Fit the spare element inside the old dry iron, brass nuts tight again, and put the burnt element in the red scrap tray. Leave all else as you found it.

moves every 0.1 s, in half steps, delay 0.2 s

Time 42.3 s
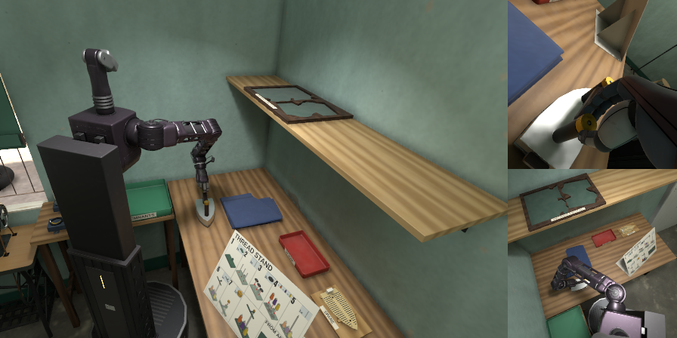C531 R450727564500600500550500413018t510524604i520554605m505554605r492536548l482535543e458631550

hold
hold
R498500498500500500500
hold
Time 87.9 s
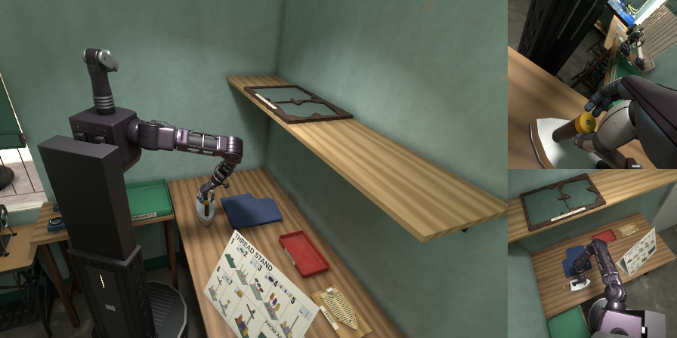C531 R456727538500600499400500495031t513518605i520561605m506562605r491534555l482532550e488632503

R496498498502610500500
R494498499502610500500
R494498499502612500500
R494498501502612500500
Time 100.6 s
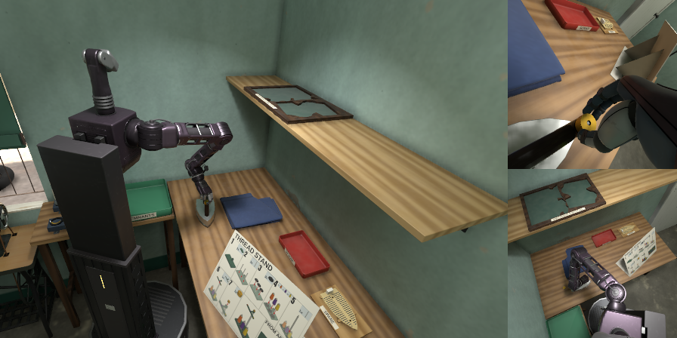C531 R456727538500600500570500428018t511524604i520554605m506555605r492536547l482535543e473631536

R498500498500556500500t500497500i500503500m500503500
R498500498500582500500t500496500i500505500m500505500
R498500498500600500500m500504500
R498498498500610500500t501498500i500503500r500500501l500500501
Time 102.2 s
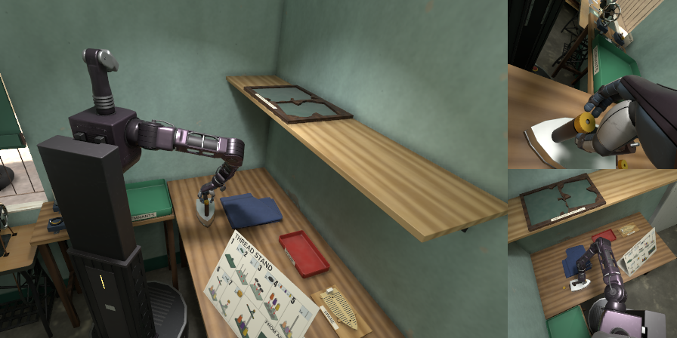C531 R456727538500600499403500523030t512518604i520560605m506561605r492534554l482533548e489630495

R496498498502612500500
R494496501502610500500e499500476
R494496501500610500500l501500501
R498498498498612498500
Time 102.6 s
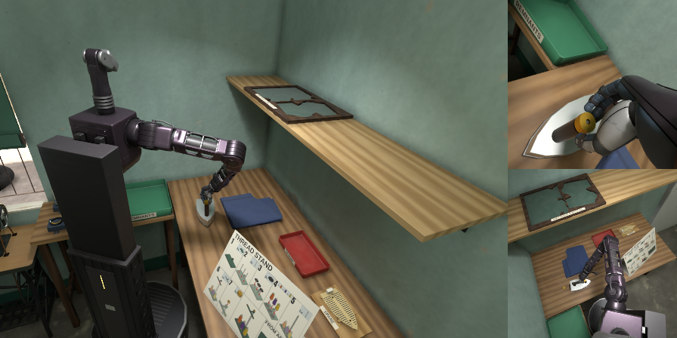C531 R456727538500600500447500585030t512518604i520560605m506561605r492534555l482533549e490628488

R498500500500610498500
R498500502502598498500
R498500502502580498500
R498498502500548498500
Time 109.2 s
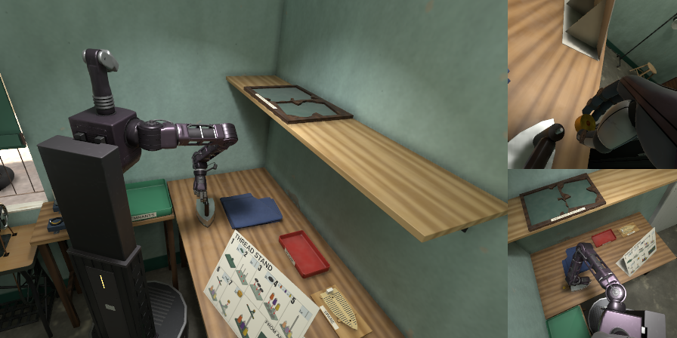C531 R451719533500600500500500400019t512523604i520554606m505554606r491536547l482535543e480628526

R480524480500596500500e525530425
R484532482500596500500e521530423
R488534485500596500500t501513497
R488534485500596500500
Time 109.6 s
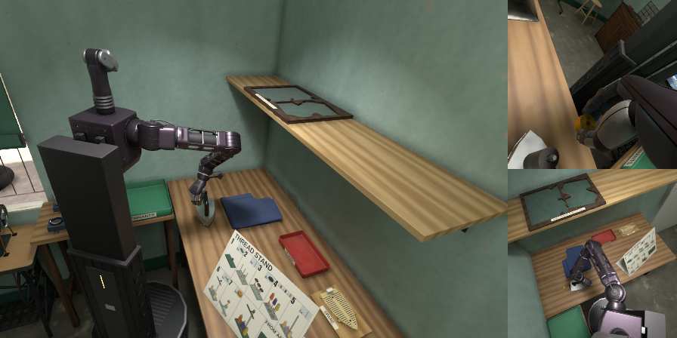C531 R447724529500600500438500422018t512523604i520553606m505554605r491536547l482535543e485633512

R488536487502598500500
R486536488502598500500
R486536488502596500500
R486536486502596500500
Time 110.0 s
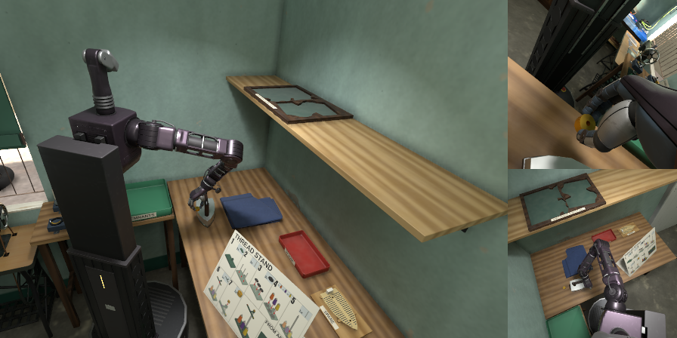C531 R446731526500600499403500478018t512523604i520553606m505554606r491536547l482535543e487635500

R486536488502598502500
R486532488502588500500
R489526489502572500500
R489520493500558500500
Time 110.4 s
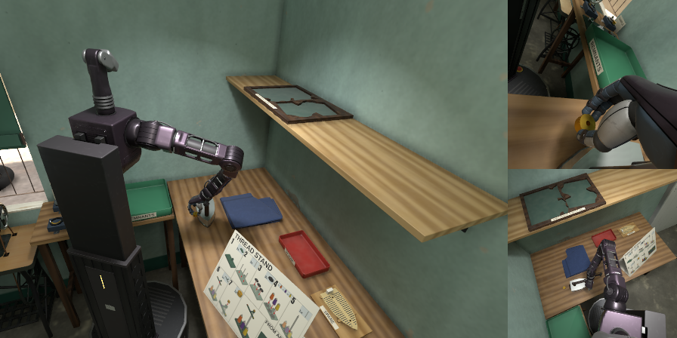C531 R444737524499600500406499535018t512523604i520553606m505554606r491536547l482535543e488637493

R491520493500552500500
R489520493500552500500t500511497i499494498
R489520493500554498500t500512497i499493498
R491520493500558498500t501513496m500494497e472538433
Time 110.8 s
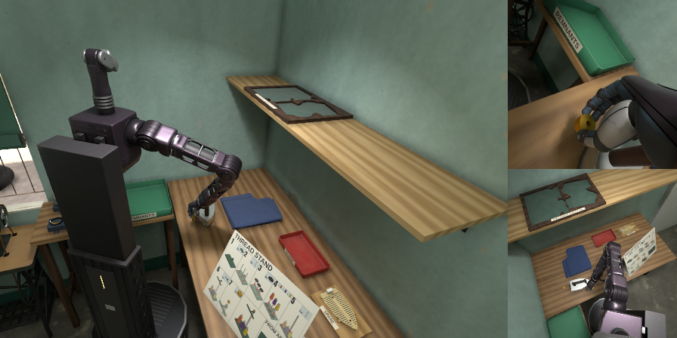C531 R442743522499600500431500573018t512523604i520553606m505554606r491536547l482535543e485644480

R491522493502564500500t501511497e464546430
R489528489502578500500t501510497i498495498m500495498
R487532491502586500500t501511497i498494498
R489534491500584498500t501513496m500494498
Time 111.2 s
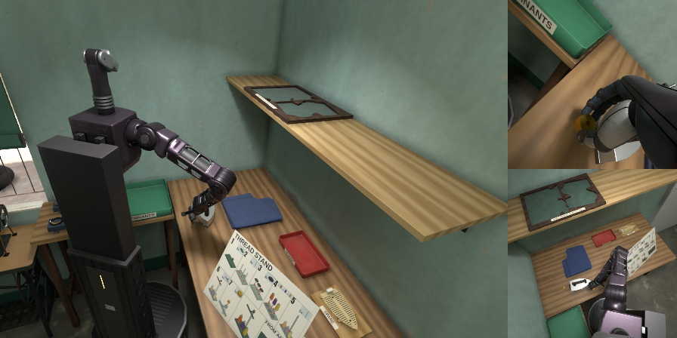C531 R441747520500600500469500595018t512523604i520553606m505554605r491536547l482535543e479652468

R491534493500566498500i499493498
R494536497500536500500
R494534501t501510497i499494498m500495498
R496528502t501508498i499495499m500496499
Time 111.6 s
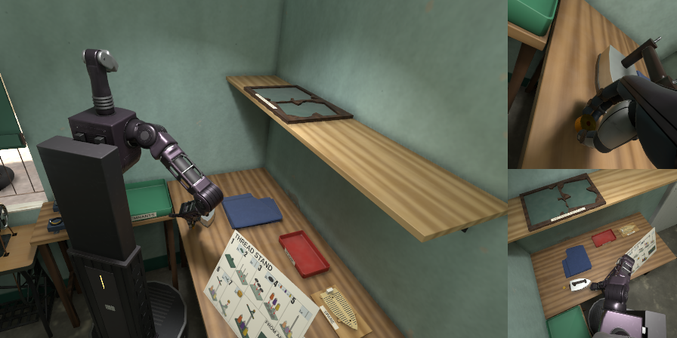C531 R440754519500600500514500599018t512523604i520553605m505554605r491536547l482535543e468663459

R496518502
Rt501509498
Rm500496498
hold
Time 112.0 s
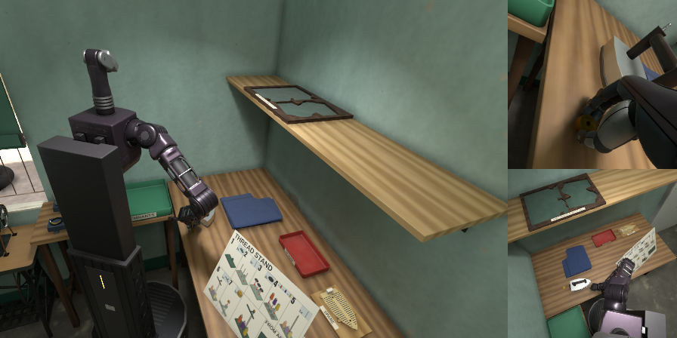C531 R439758519499600500514500599019t512523604i520553606m505554605r491536547l482535543e465666459

hold
hold
hold
R500502504
hold
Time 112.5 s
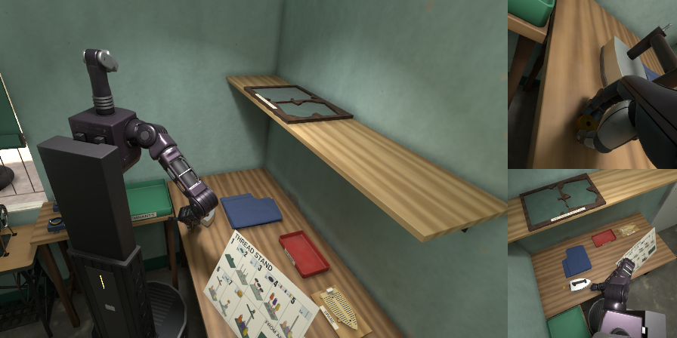C531 R439758519499600500514500599019t512523604i520553606m505554605r491536547l482535543e465666459

hold
Rt501511497i499495498m500496499
Rt501512497i499494498m500495499
Rt502513497
Rt501507498i499497499m500497499
Rt500501500i500499500m500500499
Rt500498500i500502500m500502500
Rt500496500i500504500m500504500
Rt500491500i500512500m500510500r500500501l500500501
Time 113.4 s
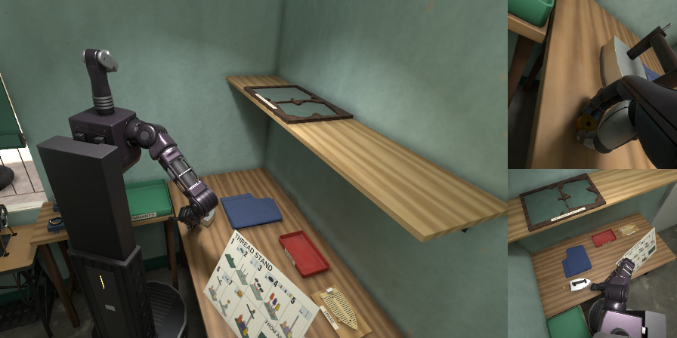C531 R440758519499600500514500599021t512521604i520554606m505555605r491536547l482535543e465666459

Ri500511500r500500503l500499503
Rt501496500i500507500m500506500r500499503
Rr500499505l500499504
hold
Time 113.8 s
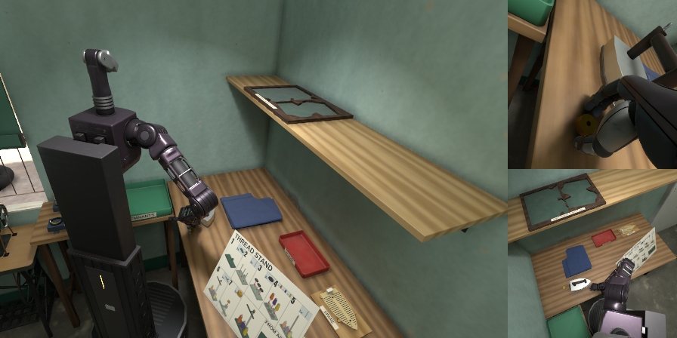C531 R440759519499600500514500599039t512513604i520565606m505564605r491535550l482534545e465666459

Rr500500503l500500502
R498490502l500500501
R498470502r500500502l501500501
R500444502e535460504
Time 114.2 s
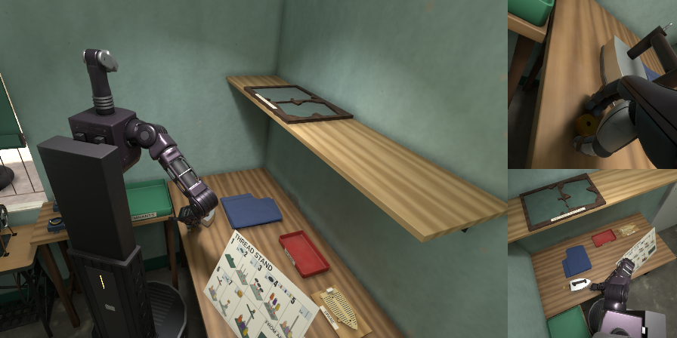C531 R439758519499600500514500599038t512514604i520565606m505564605r492535553l481533548e465666459

R500418502l501500501e547444507
R498398500r500499501l500500501e553430508
R498386500e554420512
R498382502e553414520
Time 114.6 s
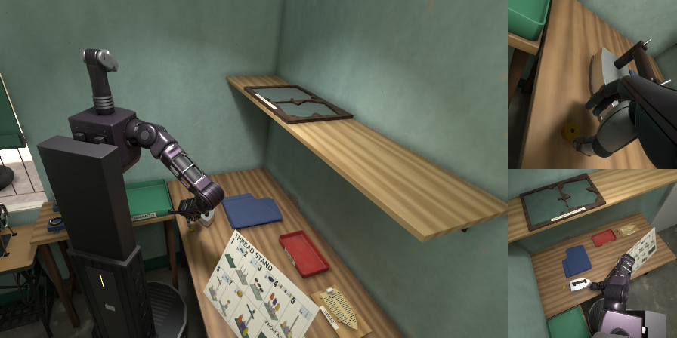C531 R440743519499600500514500599038t513514604i520565606m505564605r492534555l482533549e474656460

R498384502e552410528
R496398502
R496424502
R498452502
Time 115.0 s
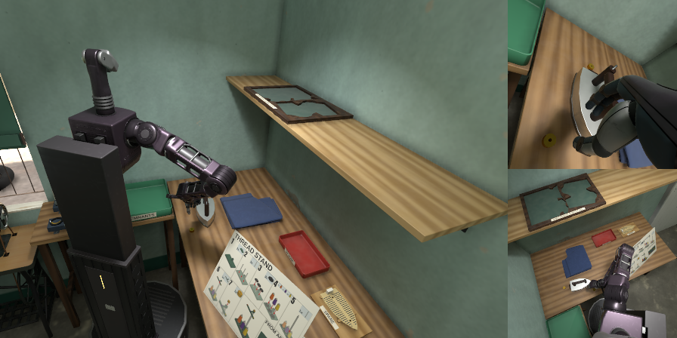C531 R440721519500600500514500599038t513514604i520565606m505564605r492534556l482533550e483639465

R498476502
hold
hold
hold
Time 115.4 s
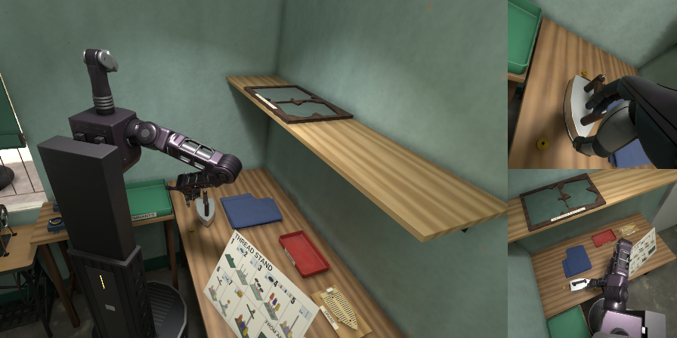C531 R440715519499600500514500599038t513514604i520565606m505564605r492534556l482533550e486633468

B498502501
B491509506
B480519513
B470529520
R487496493502500498500 B462536524
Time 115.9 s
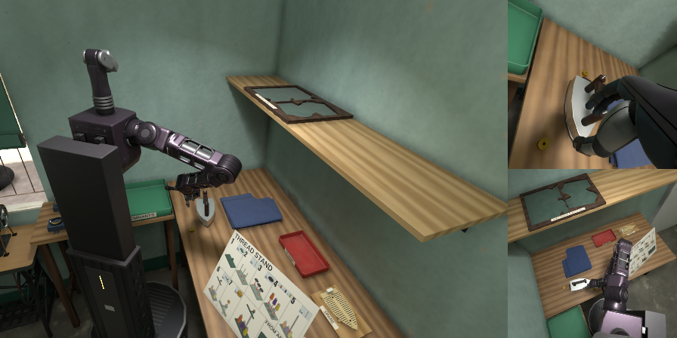C531 R437715519499600499513501599038t513514604i520565606m505564605r492534556l482533550e481634467

B458540527
B458540527
B462536525
B468530521
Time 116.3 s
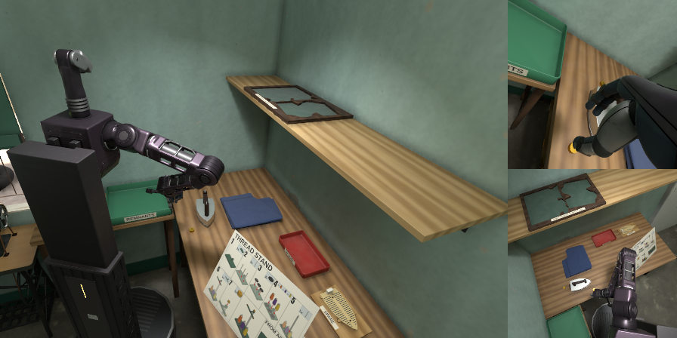C531 R414714509500600500506500600038t513514604i520565606m505564605r492534556l482533550e462634461

B477521515
B488512508
hold
hold
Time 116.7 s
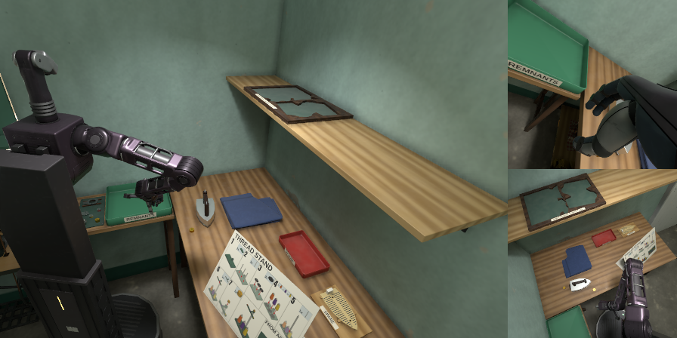C531 R398714502500600500500500600038t513514604i520565606m505564605r492534556l482533550e451633458

hold
hold
hold
hold
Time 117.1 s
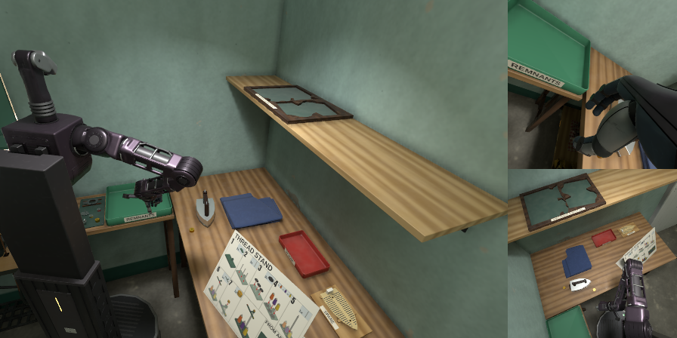C531 R399715503500600500500500600038t513514604i520565606m505564605r492534556l482533550e451634458

hold
hold
hold
hold
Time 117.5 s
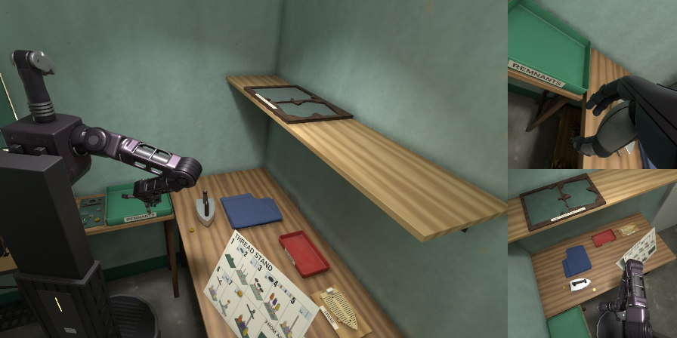C531 R398715502500600500500500600038t513514604i520565606m505564605r492534556l482533550e451634458

R498500502500502500500t500499500i500501500m500502500
R508502513505510495500t500496500i500504500m500504500
R523508525511520491500
R539514544520534482500
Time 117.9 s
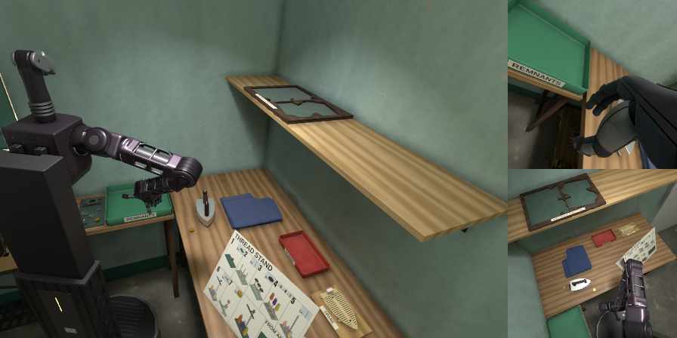C531 R399715503500600500501500600039t512514604i520566606m505565605r492534556l482533550e451635457

R553518558527546477500
R560520567531552474500
R563522573533556472500e433612458
R565522575533556472500e406626455
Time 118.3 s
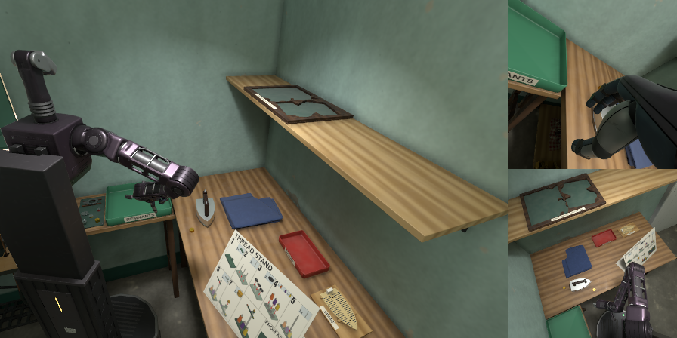C531 R408718512514598513524484596046t512510604i520569606m505568605r492534556l482533550e445648451

R567522577535558470500e381636464
R569524576535560470500e364634488
R567524577533558470500e354624523
R565524575533558472500e356606557
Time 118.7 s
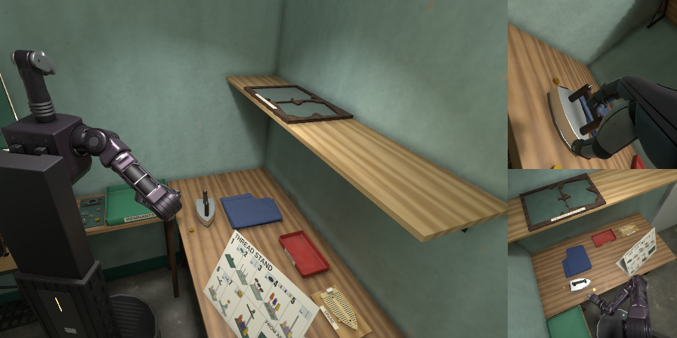C531 R422722527539589525552457574046t512510604i520569606m505568605r492534556l482533550e424673445

R565524575533556472500e364586593
R563524573531554472500e377564621
R557524570529550474500e402538640
R541518556522540481500e441514628
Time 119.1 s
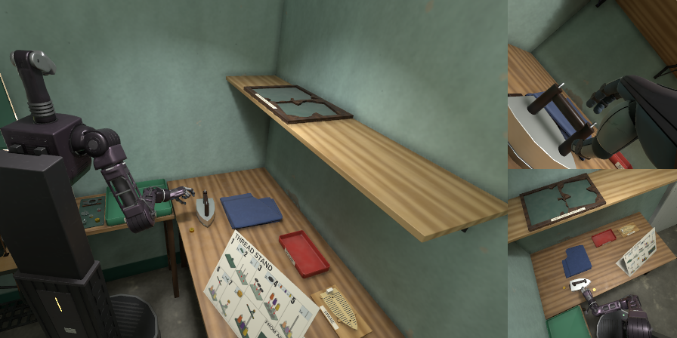C531 R437726542564574522564433538046t512510604i520569606m505568605r492534556l482533550e398691461

R527512541516528486500
R514504520
hold
hold
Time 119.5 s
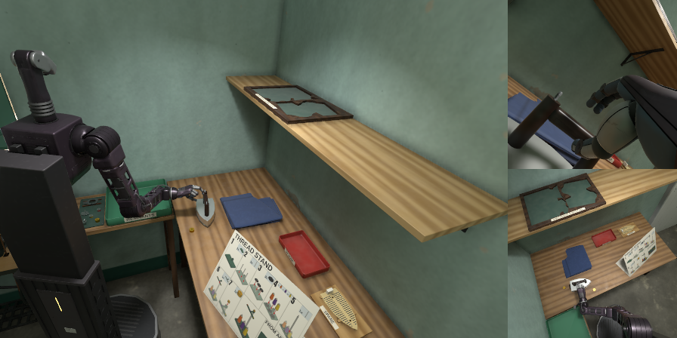C531 R445729551577562514561422512046t512510604i520569606m505568605r492534556l482533550e390692481

R498498500
hold
hold
R510512503
